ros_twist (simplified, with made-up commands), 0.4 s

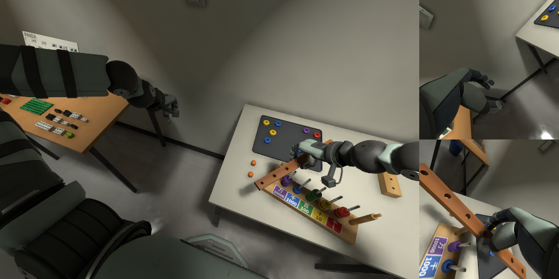R 468 -150 202, 0 1 -100, 68 74 1, 23, tips 13 20 104, 20 55 105, 5 56 105, -9 36 47. L 475 305 240, 1 0 -100, -99 -13 -1, 38, tips 13 -14 104, 20 -64 106, 5 -65 105, -8 -34 55. Base. Head 21 54. Camera 122 26 692, 54 20 -81, 35 -94 0

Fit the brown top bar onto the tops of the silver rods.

right_twist: {linear: {x: -0.015, y: -0.058, z: 0.016}, angular: {x: 0.00, y: 0.02, z: -0.71}}
right_gripper: {position: 0.008}
right_thumb: {thumb_x: 0.000, thumb_y: 0.000, thumb_z: 0.000}
right_index: {index_x: 0.000, index_y: 0.000, index_z: 0.000}
right_middle: {middle_x: 0.000, middle_y: 0.000, middle_z: 0.000}
right_ring: {ring_x: 0.000, ring_y: 0.000, ring_z: 0.000}
left_twist: {linear: {x: 0.000, y: 0.000, z: 0.000}, angular: {x: 0.00, y: 0.00, z: 0.00}}
left_gripper: {position: 0.038}
left_thumb: {thumb_x: 0.000, thumb_y: 0.000, thumb_z: 0.000}
left_index: {index_x: 0.000, index_y: 0.000, index_z: 0.000}
left_middle: {middle_x: 0.000, middle_y: 0.000, middle_z: 0.000}
left_ring: {ring_x: 0.000, ring_y: 0.000, ring_z: 0.000}
cmd_vel: {linear: {x: 0.000, y: 0.000}, angular: {z: 0.000}}
head: {pan: 0.00, tilt: 0.00}
